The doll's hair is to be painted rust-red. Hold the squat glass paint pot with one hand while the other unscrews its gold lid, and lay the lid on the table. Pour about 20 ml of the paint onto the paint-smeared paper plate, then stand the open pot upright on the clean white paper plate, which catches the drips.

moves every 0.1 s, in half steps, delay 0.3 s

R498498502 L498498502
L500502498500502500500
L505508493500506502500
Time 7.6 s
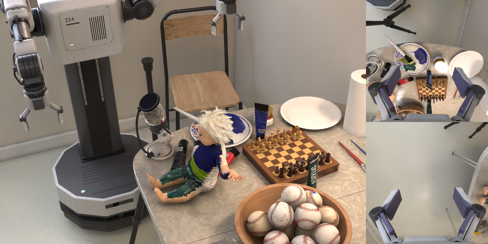C534 R377727588500600500595500532096e353647659 L534704698500600500595500532096e511633773

R498500502 L515518480500514502500
L525532467501524504500
L536544457501532506500
L541554451499536506500
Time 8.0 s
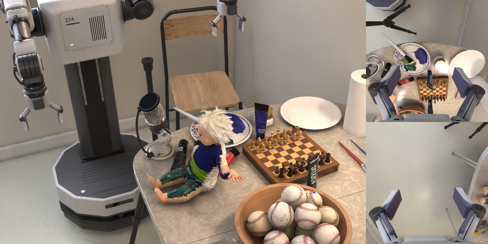C534 R377727588500600500595500532096e353647659 L535706697499600500596501529096e512633771

L545562450497538504500
L545564452496538501500
L545566454496538501500
L544568456496538499500
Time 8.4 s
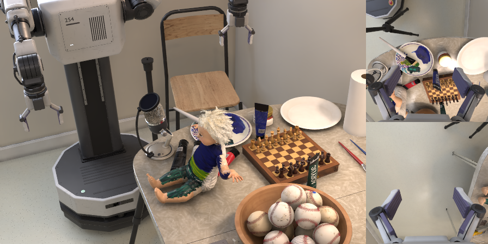C534 R377728588500600500595500532096e353647659 L542715689495600501599505509096e514636759

L542570459496540497500
L542572461496540497500
L541572465495540495500
L539572467495538495500
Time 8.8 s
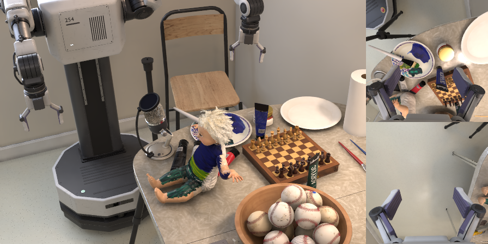C534 R377727588500600500595500532096e353647659 L551728679493600502598507483096e516644744

L536570471495538495500
L534572472497538494500
L532570476497538494500
L527564480497536494500
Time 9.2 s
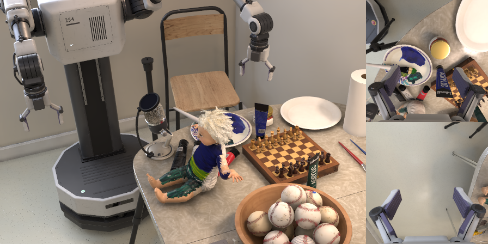C534 R377727588500600500595500532096e353647659 L560743672495600501590505458096e518655731

L520550487497528494500
L513534492497520495500
L506516497
L500504500498504498500
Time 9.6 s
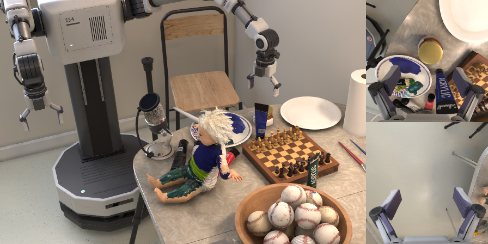C534 R377727588500600500595500532096e353647659 L566756668498600501577502437096e519667722

hold
hold
hold
hold
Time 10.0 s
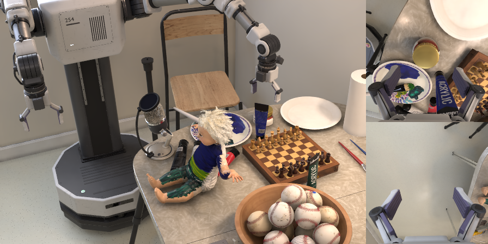C534 R377727588500600500595500532096e352646659 L567760667500600500573500432096e519672720

hold
hold
L495494503
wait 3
L497504504
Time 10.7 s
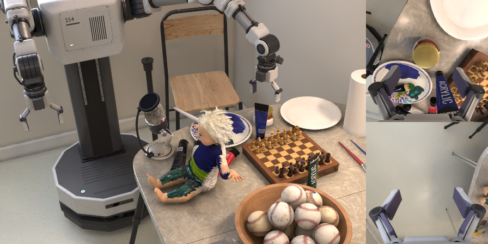C534 R377727588500600500595500532096e353647659 L567759667500600500573500432096e519671720

L495514503
L495528503
L495538505500500500497
L497544506
L497542504500500500496
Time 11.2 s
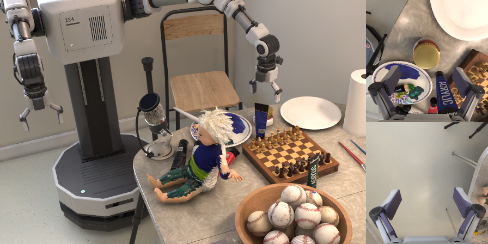C534 R377727588500600500595500532096e353647659 L567761667500600500573500432096e519671720

L497536504
L498528502
L498518502
L495510503
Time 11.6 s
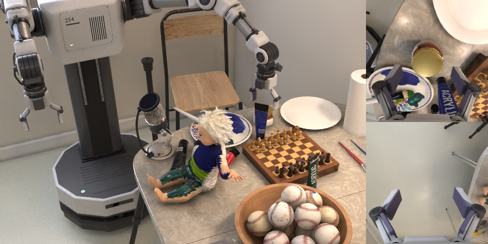C534 R377727588500600500595500532096e353647659 L567768667500600500573500432091e520676718

hold
L498498502
hold
L498498502500500500460
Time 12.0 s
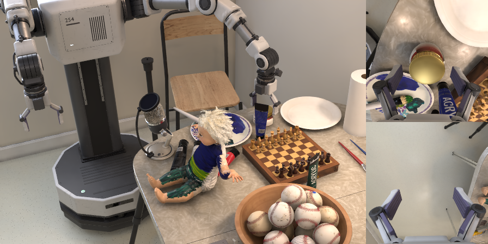C534 R377727588500600500595500532096e353646659 L567774667500600500573501432090e520679717

L496496501500500500460
L496496501500500500460
L495496503500500500460
L498494502498500500490
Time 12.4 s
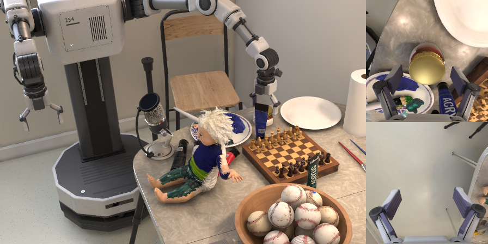C534 R377727588500600500595500532096e353647659 L567774667500600500573500432086e520680717

R504496503500504498500 L498486502500500500490
R511492506503508494500 L498470502500500498490
R523488509506516489500 L494444503500502498500
R535484511508524485500 L489424505498504500500
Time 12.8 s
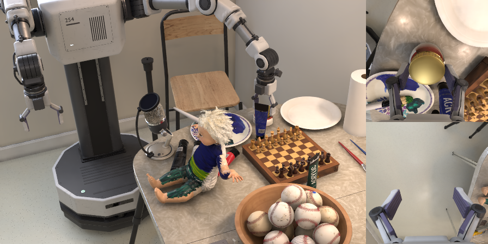C534 R377727588500600500595500532096e353647659 L567774667499600500573500432067e520679717

R546478515511528481500 L479412505498512502500
R554476516513532480500 L467414506497520504500
R558474516515532478500 L453422506497530504500
R561476514515532478500 L443432506497534506500
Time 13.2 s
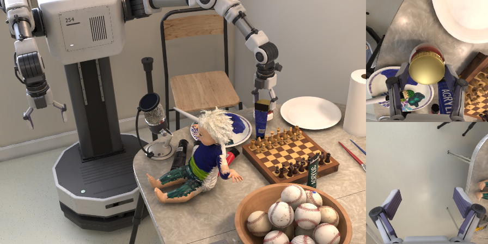C534 R381726589506600503597494522096e353647659 L567766667500600500572500431067e519673720

R563476515517530478500 L439436506497538506500
R566474517519530476500 L439438506497540504500
R568474518521530477500 L439438504498540502500
R568474518522528475500 L441438502498540502500
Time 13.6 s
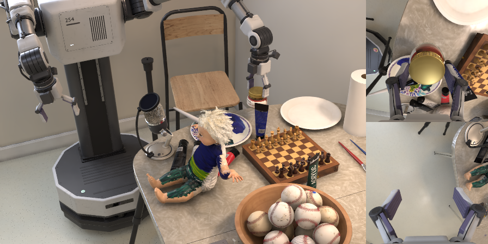C534 R391722591518598509598482503096e356648659 L560753668498600498562499421067e518660726

R568474518524526475500 L443436500498540502500
R570474520526526475500 L446436499498540500500
R574474522527524478500 L448436497498540498500
R574472522527522478500 L452434495498540498500
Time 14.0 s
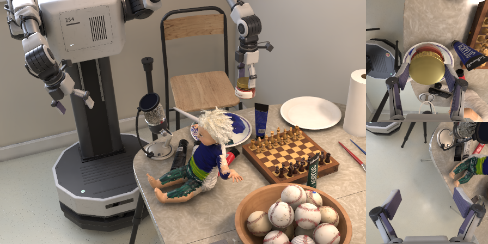C534 R405717594534593516593470480096e359651658 L549742668496600497539498408067e514649731

R572474522528520476500 L455434492500540498500
R572474522530520476500 L455432488501540496500
R571474524532518476500 L454430482501540496500
R567476525534516476500 L453428475501540496500
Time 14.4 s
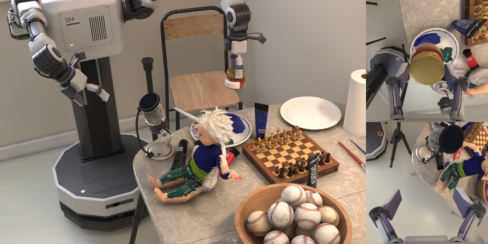C534 R421711598551582525582462457096e362655657 L538728667496600496510497401067e508640734

R567476527536514477500 L452426469503540496500
R567476527535512479500 L451428463503540494500
R565478527535510479500 L446430454503538496500
R563478527535510479500 L443432448501538496500
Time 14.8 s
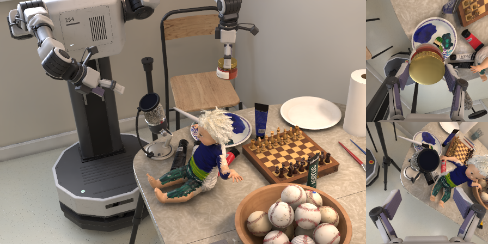C534 R435707602566568533570461440096e366660656 L530716664498600498483497401067e499633733

R558480530537508479500 L435436443500540498500
R556480530537506479500 L430442440500540498500
R552482531537504479500 L424448439500538500500
R550484531539504479500 L418454436500536500500
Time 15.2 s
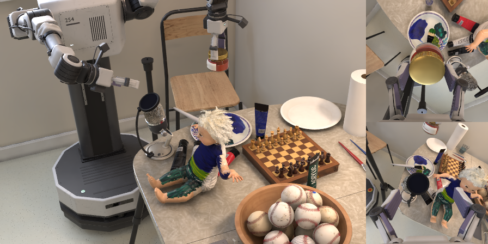C534 R449703607576550542561469427096e371668655 L521702655501600500458500409067e488629726

R546486531539504481500 L414460438500536502500
R542488530539502481500 L411466441499536504500
R538488530537500483500 L414472448499534504500
R531490526532500484500 L421478455499530504500
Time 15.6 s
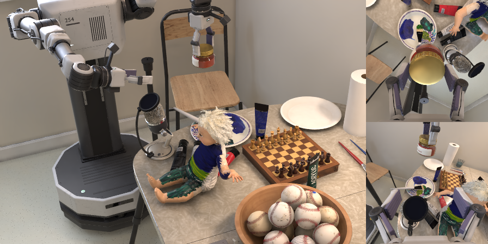C534 R459700612581532549556480420096e375677654 L509693644502600500438501421067e475630716

R521492523524500487500 L440486467499522504500
R512494518515500492500 L458490480497514504500
R502496512509500495500 L479494493498506502500
hold
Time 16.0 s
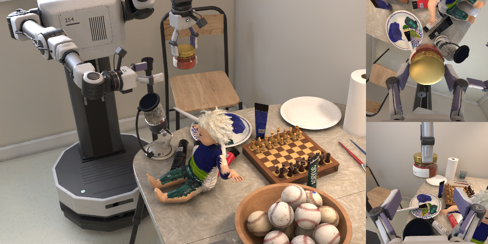C534 R468697617584508554554496416096e379687654 L491687632501600501420501440067e466634708

hold
hold
hold
hold
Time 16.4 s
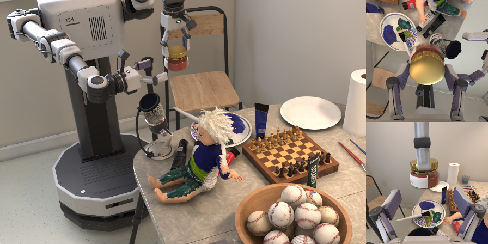C534 R470697618584500554554501416096e381689655 L486686629499600500416499445067e463636705

L497498504
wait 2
L492498501
L484498496
L472498486
L459496476
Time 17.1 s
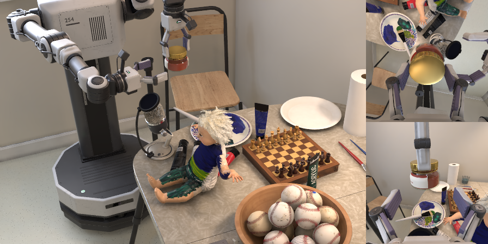C534 R470697618584500554554501416096e381689655 L486686629499600500416499445067e463636705

L450498471
L448500469
L450500471
L455498476
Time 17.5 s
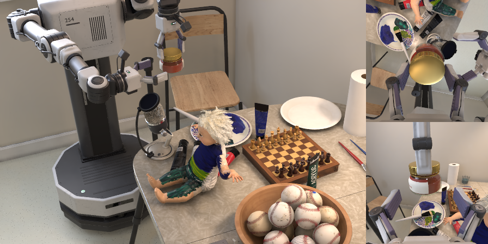C534 R470697618584500554554500416096e381689655 L480686625499600500416499445067e461638703

L464498483
L475500489
hold
hold
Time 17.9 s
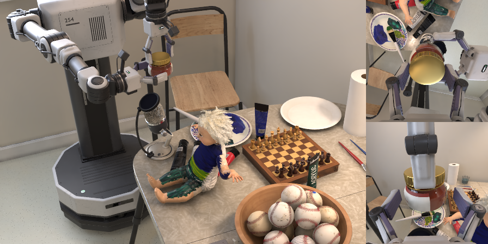C534 R470697618584500554554501416096e381689655 L471686619500600500416499445067e457644697

L497496506
R495498507500500500460
R495498507500500500460
R495498507500500500460
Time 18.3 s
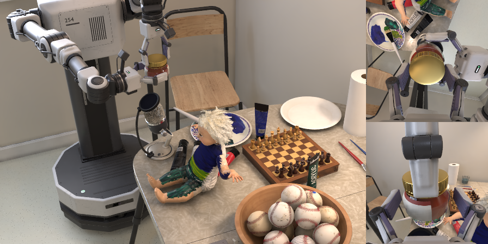C534 R470697618584500554554501416096e381689655 L469687617499600500416499445067e456648694

R495498507500500500460
R495498509500500500490
R495498509500500500490
R495498509500500500490 L497498508500488500500
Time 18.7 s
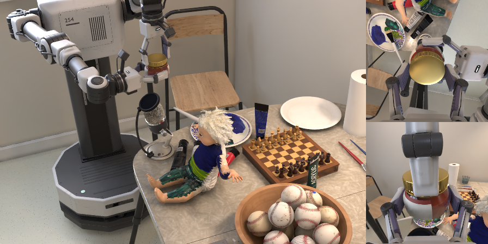C534 R470697618584500554554500416077e381690655 L470686617500600499416499445067e456648694

L497498506500464500500
L497498504500430500500
L499498504500400500500
L501498504500380500500
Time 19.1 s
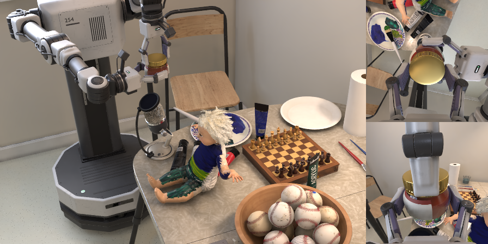C534 R470697618583500555555501417077e381691655 L469686617499600500418499442067e456647694

L501498504500372498500
L499496504500374498500
L497498506500378500500
L497498506500376500500
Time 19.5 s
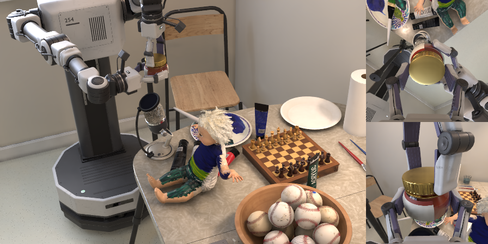C534 R470697618584501555555501416076e381691655 L469686617499600500471500404067e456648694

L497498506500378500500
L499498506500376500500
L499498504500378500500
L499498504500378500500
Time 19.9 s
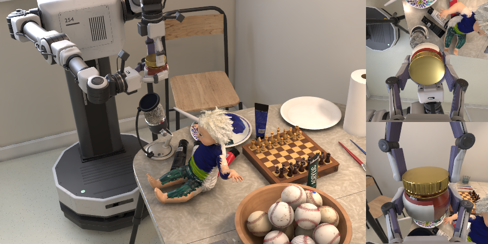C534 R470697618584500554554500416076e381691655 L469686617499600500550500414067e456648694

L499498504500378500500
L499498504500378498500
L499498504500378498500
L499498504500378498500
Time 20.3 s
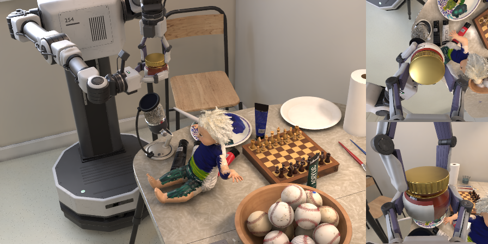C534 R470697618584500554554501416076e381691655 L469686617499600500598501478067e456648694

L501498504500378500500
L501498504500378500500
L501498506500378498500
L501498506500378498500
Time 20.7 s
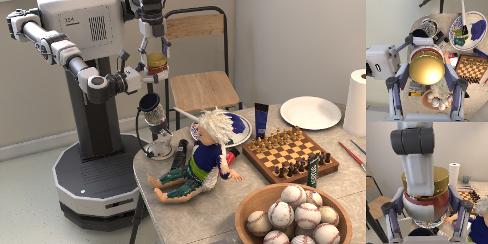C534 R470697618584500554554501416076e381691655 L469686617499600500583501556067e456648694

L499496506500378498500
L499496504500376500500
L501498504500378500500
L501498506500378500500
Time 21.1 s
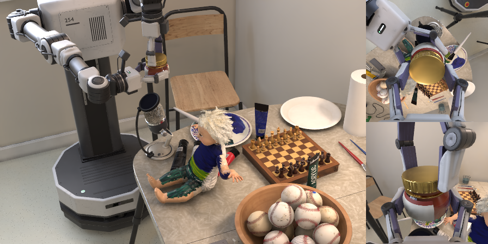C534 R471697618584501554554501416076e381691655 L469686617499600500515500599067e456648694

L501498506500378500500
L499496506500384500500
L499498506502400500500
L499496506502430498500
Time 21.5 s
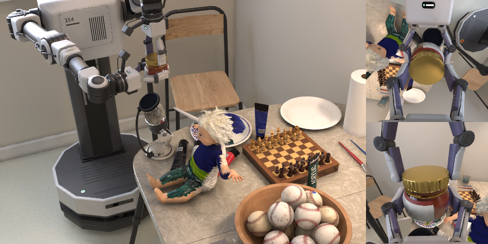C534 R471697618584501554554501416076e381691655 L469686617499600500438500579067e456648694

L499494506500464498500
L497492508
R493496507 L497494508500500500500
hold
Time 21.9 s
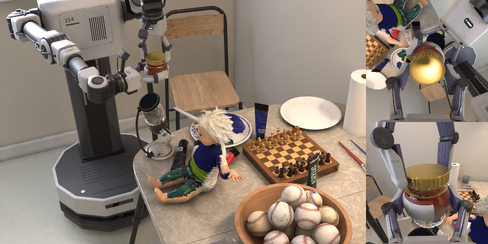C534 R471697618584501554554501416076e381690655 L470685617499600500405499531067e456649693

hold
hold
L497496508
L499492508
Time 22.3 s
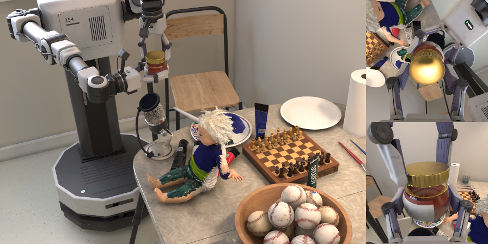C534 R471697618584501554554500416076e381691655 L469684617499600500404499529067e456649693

L508486515
L523486523
L545486537
L566494548
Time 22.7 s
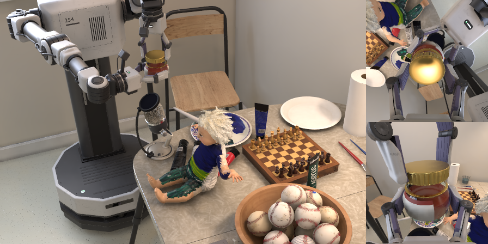C534 R470697618584501554554500416076e381691655 L470683617499600500404499529067e456650693

L585502554
L594512553
L596522550501500496500
R495498505 L596530548
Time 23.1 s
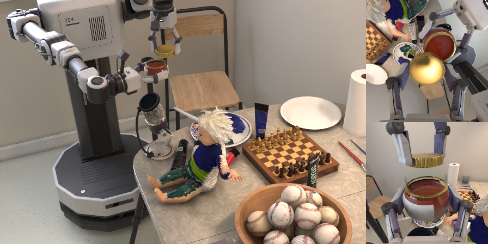C534 R470697618584500554554501416076e381691655 L480681624499600500404499529067e460643698

R496498501500504500500 L594536547499502496500
R497500494500510500500 L592542549499504496500
R501502480500518500500 L588546553501506496500
R506506469500524500500 L583552554500508498500
